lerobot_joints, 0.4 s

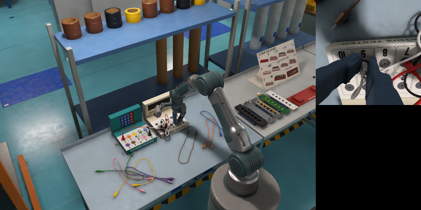R joints 4 43 94 -2 38 20, 646 -51 54, 8 -3 -100, 39 92 1, 12. Torso joints 204. Base. Camera -483 817 1347, 65 -42 -63, -57 -82 -3
{"j1.pos": 4.3, "j2.pos": 43.1, "j3.pos": 93.5, "j4.pos": -1.8, "j5.pos": 38.2, "j6.pos": 20.0, "grip.pos": 13, "t1.pos": 203.9, "forward.pos": 0.0, "left.pos": 0.0, "turn_left.pos": 0.0}

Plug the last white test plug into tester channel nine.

{"j1.pos": 4.3, "j2.pos": 43.3, "j3.pos": 93.2, "j4.pos": -1.8, "j5.pos": 38.4, "j6.pos": 20.0, "grip.pos": 30, "t1.pos": 204.0, "forward.pos": -0.1, "left.pos": 0.2, "turn_left.pos": 0.0}
